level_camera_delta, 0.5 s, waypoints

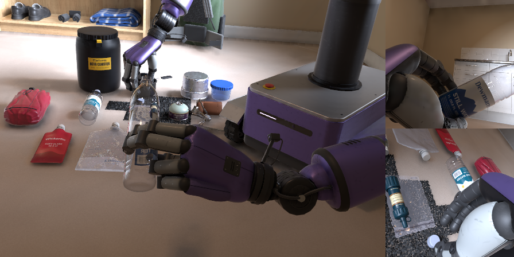R -198 677 1729, -2 100 2, -71 0 -70, 38, tips 27 50 218, 41 114 220, 11 115 219, -17 70 116, -38 68 104. L -73 440 739, -87 29 40, 47 74 49, 61, tips 27 -39 217, 41 -126 219, 11 -126 218, -18 -76 98, -39 -73 89. Camera 755, 3 45 89, 100 -7 0

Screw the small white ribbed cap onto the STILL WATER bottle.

R499556499500500500501t500500500i500500500r500500500l500500500 L500500500500500500485t504470493i498518496m499512497r500499499l501500500
